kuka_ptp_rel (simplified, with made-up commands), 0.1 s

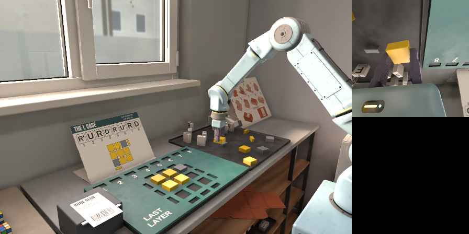R joints 5 36 2 102 -14 49 -23, 575 -31 85, 0 0 -100, -15 99 0, 37. Torso joints 428. Camera 40 817 445, 65 -71 -26, -73 -68 1

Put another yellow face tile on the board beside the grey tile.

PTP_REL {A1 -3.18, A2 -0.42, A3 -0.24, A4 0.78, A5 0.37, A6 -0.39, A7 3.69}
GRIP(0.3)
